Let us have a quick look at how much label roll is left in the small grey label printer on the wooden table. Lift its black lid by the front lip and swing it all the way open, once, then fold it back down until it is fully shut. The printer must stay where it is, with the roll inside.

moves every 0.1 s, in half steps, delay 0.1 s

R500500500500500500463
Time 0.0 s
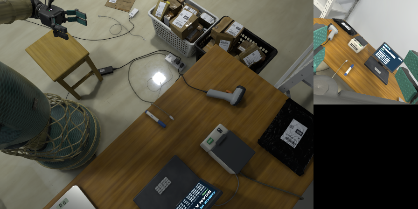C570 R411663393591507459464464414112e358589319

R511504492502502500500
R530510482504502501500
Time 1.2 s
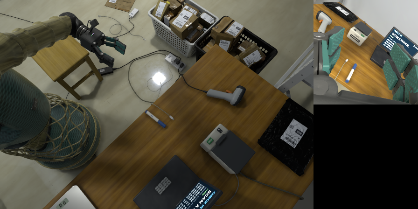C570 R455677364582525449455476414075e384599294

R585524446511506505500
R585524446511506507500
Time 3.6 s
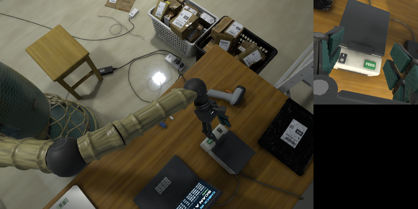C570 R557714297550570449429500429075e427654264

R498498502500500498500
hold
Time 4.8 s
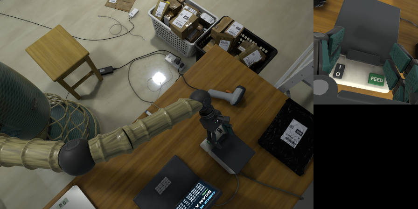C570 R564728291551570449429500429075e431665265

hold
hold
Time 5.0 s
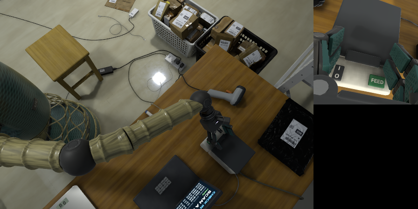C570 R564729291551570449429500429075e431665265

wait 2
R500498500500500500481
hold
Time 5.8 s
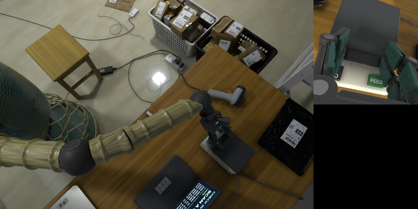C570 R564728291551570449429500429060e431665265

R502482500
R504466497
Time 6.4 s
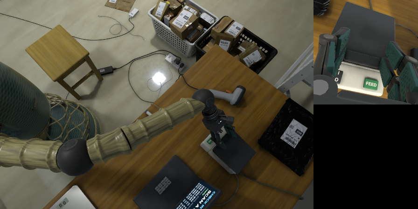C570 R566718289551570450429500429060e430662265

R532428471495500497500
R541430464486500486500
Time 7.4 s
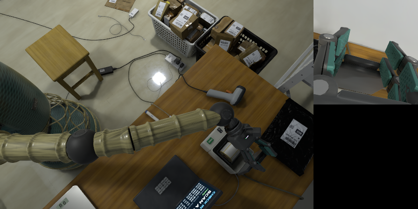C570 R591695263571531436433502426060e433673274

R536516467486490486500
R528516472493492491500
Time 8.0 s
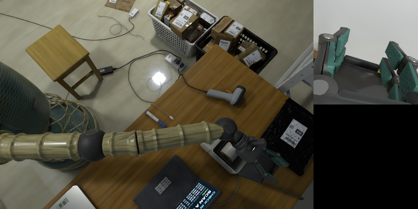C570 R599696256576518438437502423061e435684277

hold
R495508505501500504500
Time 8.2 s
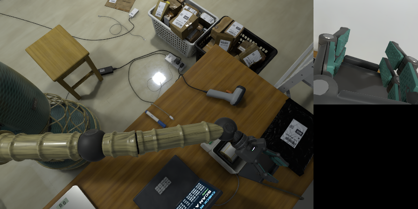C570 R599697256576518438437502423060e435684277

R484506514505502507500
R475504524512504514500
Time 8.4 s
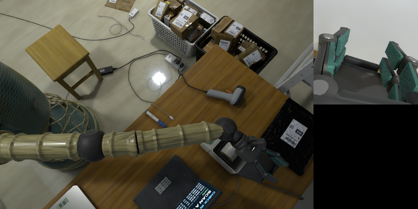C570 R598696257576519438436502423061e435680275

R468502531517506522500
R465504535522508525500
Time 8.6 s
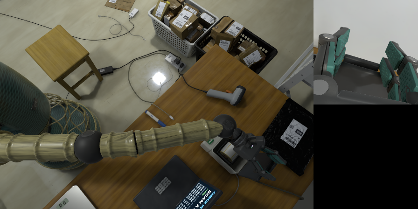C570 R595695260574526438435502424061e434676275

R461508540522508527500
R461514542522508529500
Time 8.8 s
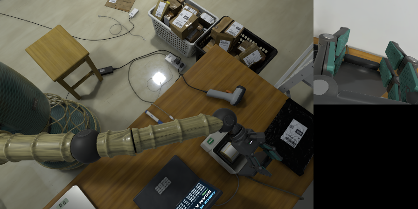C570 R591694264569538438433502426060e433673276

R461520542525508531500
R463526539526504529500
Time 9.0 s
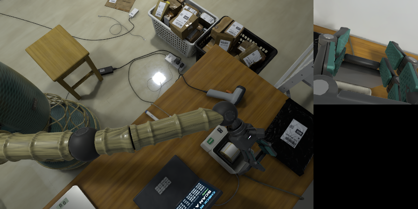C570 R586695268562550440430501428060e433672279

R463532539526502527500
R459540542519500520500
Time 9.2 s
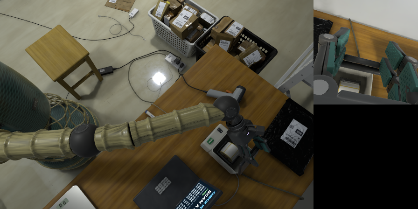C570 R583697272557559443429500429060e433672279

R454548547510500513500
R452556547
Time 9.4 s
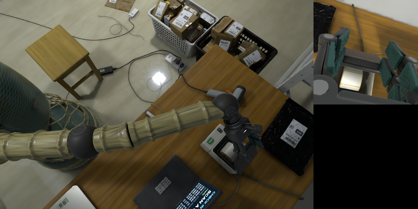C570 R578701277552568448429500429060e432667273

R456562545
R463564538
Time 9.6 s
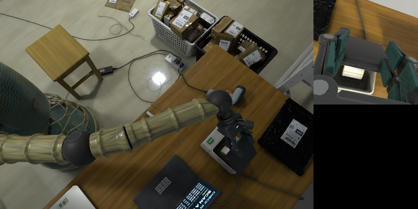C570 R572707282551569448429499430060e431664269

R470564530
R477562523
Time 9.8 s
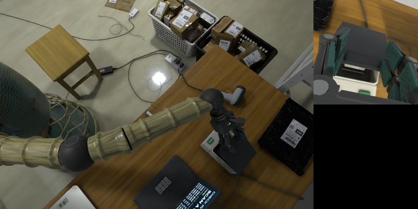C570 R569713286551569448429500429060e430663266

R482558519502500502500
R488550514
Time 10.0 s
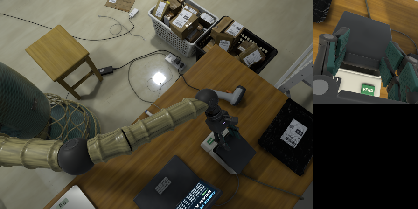C570 R567720288551569449429500429060e431664265

R491540509
R495530507
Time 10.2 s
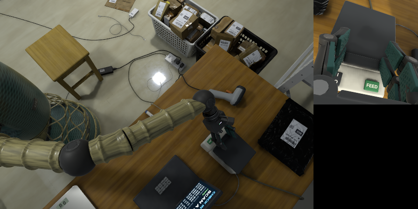C570 R565725290551569449429500429060e431666264

R495526505
R496518503
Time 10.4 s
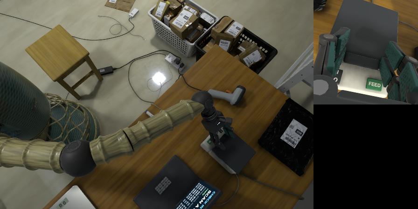C570 R565727290551569449429500429060e431666264

R498516502
R498508502
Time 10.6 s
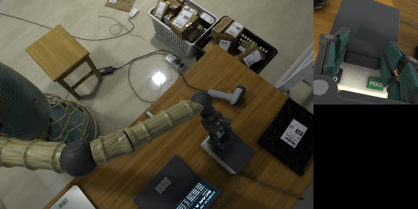C570 R565729290551569449429500429060e431667264

hold
hold
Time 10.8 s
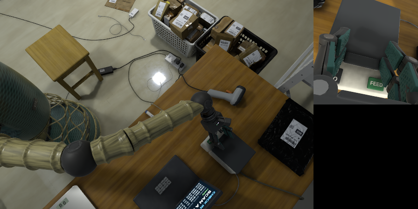C570 R565729290551569449429500429060e431667264

R498508502500500502515
hold
hold
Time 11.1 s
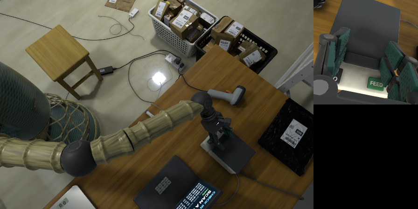C570 R565729290551569449429500429064e431667264

hold
R496490501500500500500
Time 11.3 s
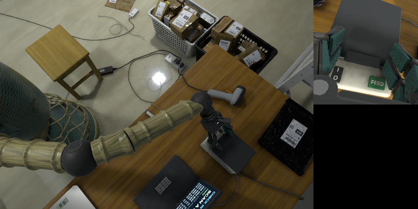C570 R565730291551570449430500429075e431667264

R493470505
R484446516
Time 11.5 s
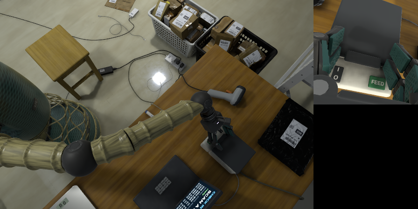C570 R564728291551570449430500429075e431666264

R474426528
R465414535
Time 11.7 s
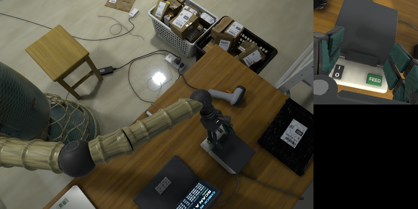C570 R562722293551570449430500429075e429661264

R461414536e478438505
R466426533
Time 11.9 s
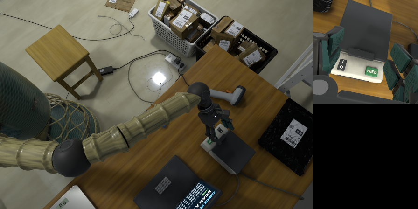C570 R558712297551570450430500429075e427654264

R473444526
R484466516
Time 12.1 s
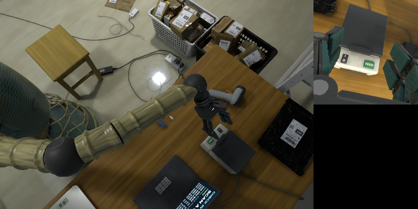C570 R555705300551569450430500429075e425649265

hold
hold
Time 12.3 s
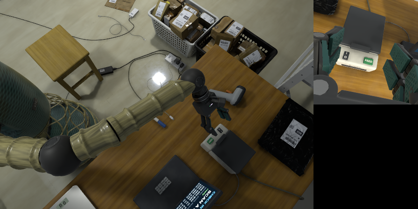C570 R553702302551570449430500429075e424648265

hold
hold
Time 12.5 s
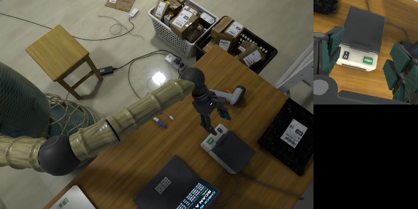C570 R553702302551570449430500429075e425648265

hold
hold
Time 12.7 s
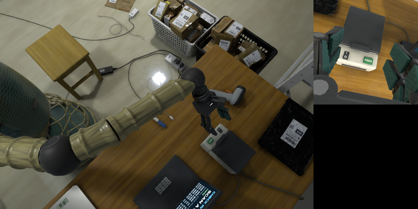C570 R553702302551570449430500429075e425648265

hold
hold
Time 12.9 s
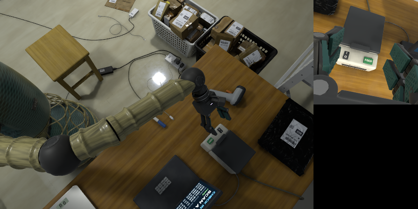C570 R553702302551570449430500429075e425648265

hold
hold
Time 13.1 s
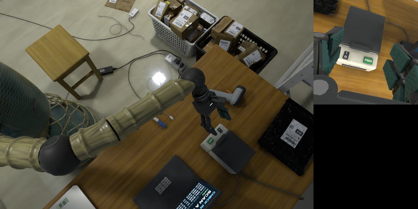C570 R553702302551570449430500429075e425648265

hold
hold
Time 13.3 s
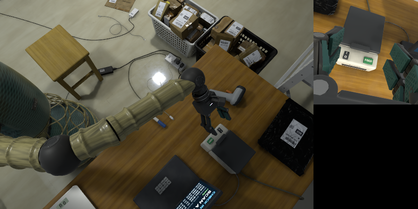C570 R553702302551570449430500429075e425648265

done
